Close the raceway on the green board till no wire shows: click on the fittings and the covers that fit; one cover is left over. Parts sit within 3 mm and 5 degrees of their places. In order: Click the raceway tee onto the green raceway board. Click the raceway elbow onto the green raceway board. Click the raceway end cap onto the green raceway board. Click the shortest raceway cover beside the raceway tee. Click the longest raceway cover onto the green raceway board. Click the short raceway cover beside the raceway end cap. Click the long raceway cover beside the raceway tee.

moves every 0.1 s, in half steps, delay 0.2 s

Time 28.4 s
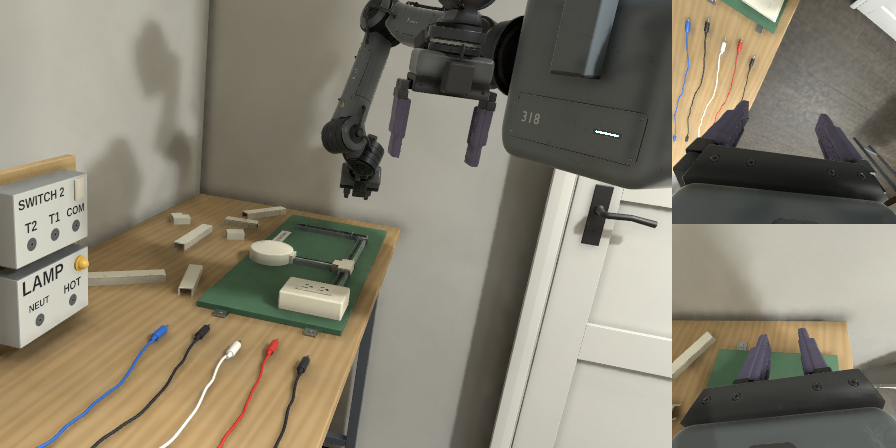C517 R528591619501560580600499500040e530484596 L539532439498600502599502510094e579445375

R411494483494490502500e483490487
R399500479493488500500
R396500478492488498500
R395500479493488500500
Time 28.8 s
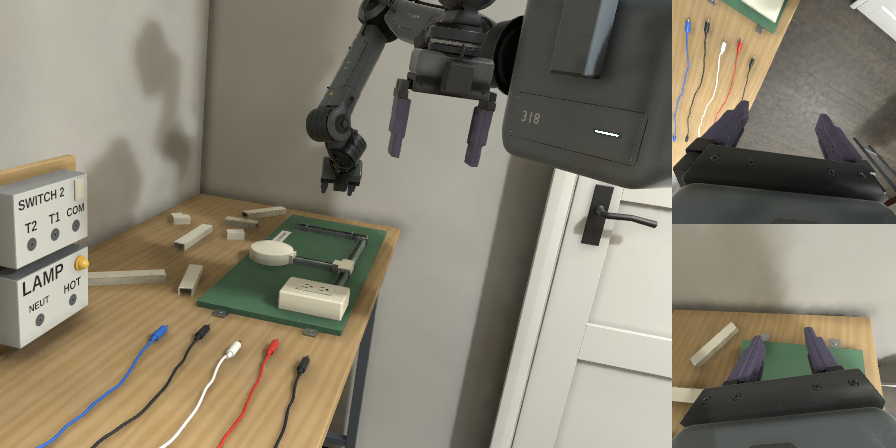C517 R512589616496563578600500506056e529481595 L539532439498600502599502510094e579445375

R395502479493488500500
R395506479493488500500
R393506477493486500500
R393506477493486500500
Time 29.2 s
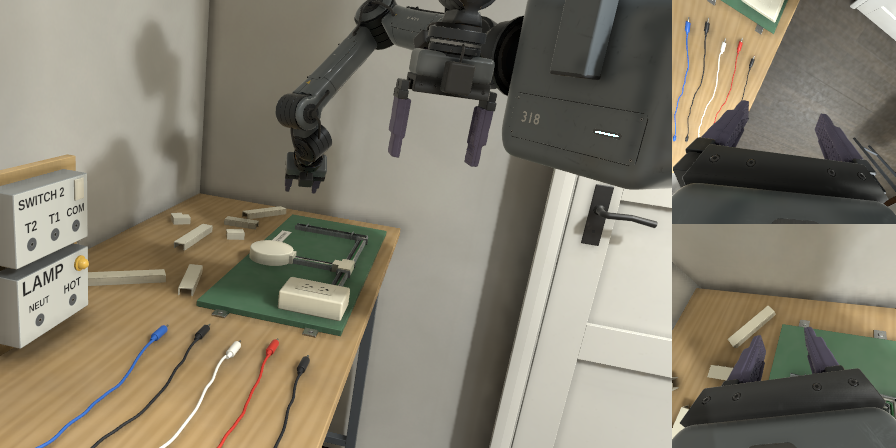C517 R489589612490567573599499514056e527485595 L539532439498600502599502510094e579445375

R395506479493488500500
R396508478493488500500
R396510478494486499500
R393512477494486499500
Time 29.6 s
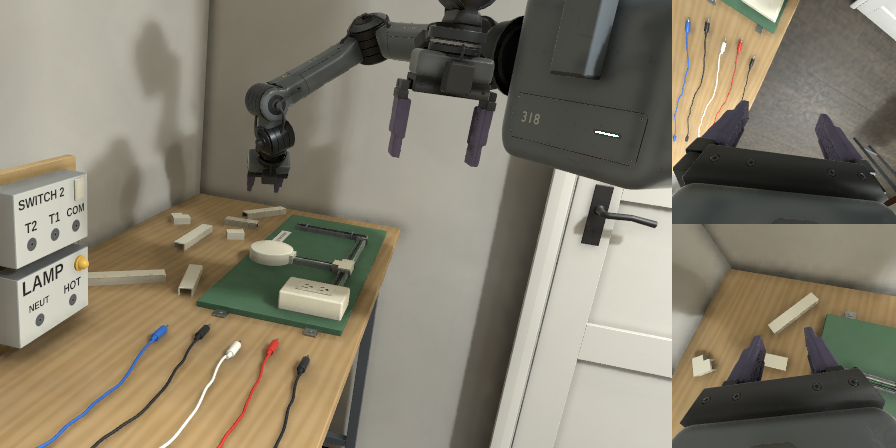C517 R465591607484572568597499523056e524494593 L539532439498600502599502510094e579445375

R393514477493488500500
R396516478493488500500
R396518478494486499500
R399524479494488499500
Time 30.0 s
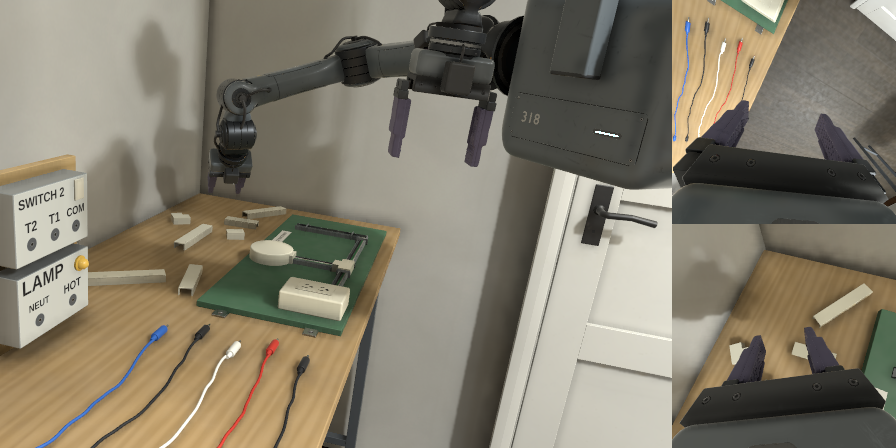C517 R442594602479575562595499532056e518508588 L539532439498600502599502510094e579445375

R409530479494488499500
R434532485
R461528491498494501500
R483518496
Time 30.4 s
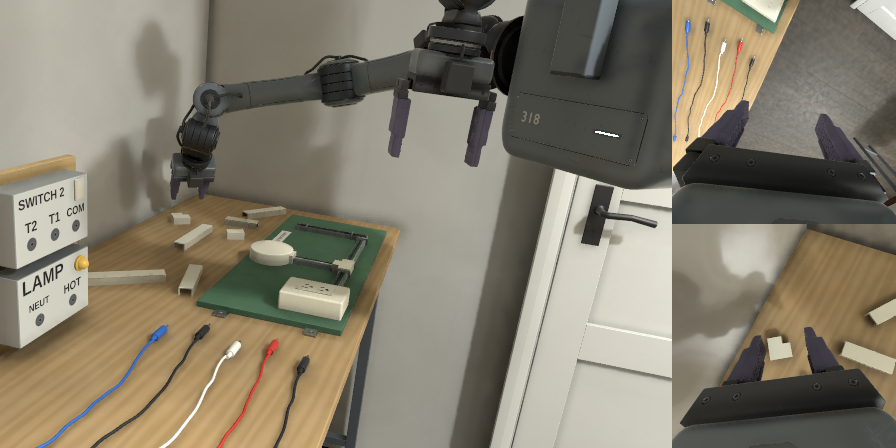C517 R421599598476579557591499540056e509520576 L539532439498600502599502510094e579445375

hold
R498500501
hold
R498502501500500500484
R496508505
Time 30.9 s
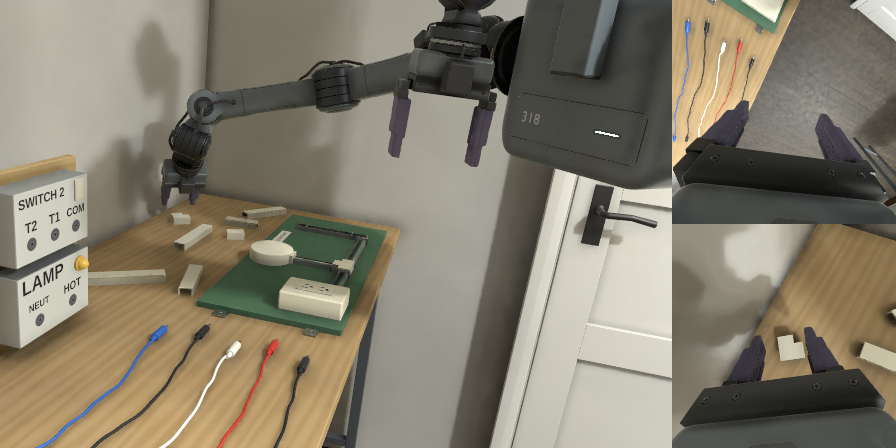C517 R418602597474579556591500542056e507522572 L539532439498600502599502510094e579445375

R495518510
R494526513
R494530513
R495526510
